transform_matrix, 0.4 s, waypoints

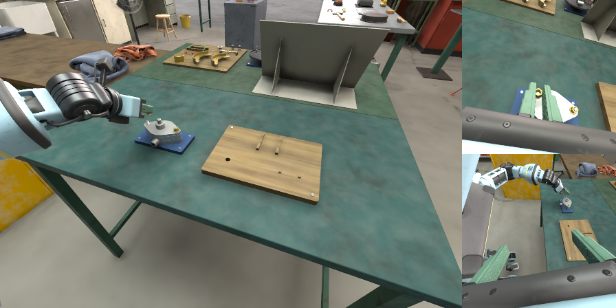R 345 -165 397, 14 81 -57, 98 -4 19, 110. L 675 375 108, 82 -9 -57, -11 -99 0, 12. Camera 207 18 422, 72 16 -68, 22 -98 0
right matrix: -0.133 0.980 0.145 0.345 0.590 -0.039 0.806 -0.165 0.796 0.193 -0.573 0.397; gripper: 0.110
left matrix: 0.568 -0.109 0.816 0.675 -0.058 -0.994 -0.092 0.375 0.821 0.004 -0.571 0.108; gripper: 0.012

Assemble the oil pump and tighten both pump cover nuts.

right matrix: -0.133 0.980 0.145 0.345 0.590 -0.039 0.806 -0.166 0.796 0.193 -0.574 0.397
left matrix: 0.568 -0.099 0.817 0.676 -0.053 -0.995 -0.084 0.385 0.821 0.005 -0.570 0.090; gripper: 0.000
